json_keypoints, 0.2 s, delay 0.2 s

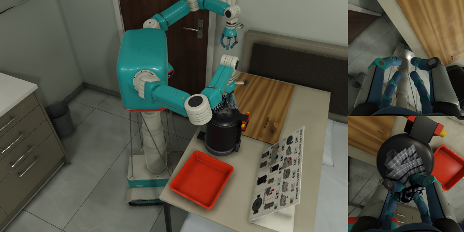R 404 -268 331, 1 0 -100, -75 -66 -1, 6, tips 0 -3 121, 14 0 121, 0 16 116, -14 0 121. L 502 223 340, -1 0 -100, 96 -29 -1, 28, tips 0 21 123, 20 0 123, 0 -20 123, -20 0 123. Base. Camera 155 -1298 1239, 0 72 -70, 100 -3 -3
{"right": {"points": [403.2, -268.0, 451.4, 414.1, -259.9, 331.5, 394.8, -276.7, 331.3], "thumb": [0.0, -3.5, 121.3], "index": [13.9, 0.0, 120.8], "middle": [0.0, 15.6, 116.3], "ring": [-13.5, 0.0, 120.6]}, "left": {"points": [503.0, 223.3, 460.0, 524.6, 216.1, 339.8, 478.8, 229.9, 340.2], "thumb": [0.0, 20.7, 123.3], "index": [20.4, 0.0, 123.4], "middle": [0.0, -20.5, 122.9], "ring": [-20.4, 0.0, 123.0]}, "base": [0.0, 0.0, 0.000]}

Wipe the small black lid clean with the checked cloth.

{"right": {"points": [402.8, -268.1, 448.7, 411.7, -261.7, 328.8, 396.6, -274.9, 328.6], "thumb": [0.0, 25.5, 95.1], "index": [-25.0, 0.0, 85.6], "middle": [0.0, -7.7, 101.1], "ring": [24.0, 0.0, 86.5]}, "left": {"points": [502.6, 223.7, 460.3, 524.2, 216.5, 340.1, 478.6, 230.3, 340.5], "index": [20.6, 0.0, 123.6], "middle": [0.0, -20.1, 123.0], "ring": [-21.3, 0.0, 123.2]}, "base": [0.3, 0.0, 0.000]}
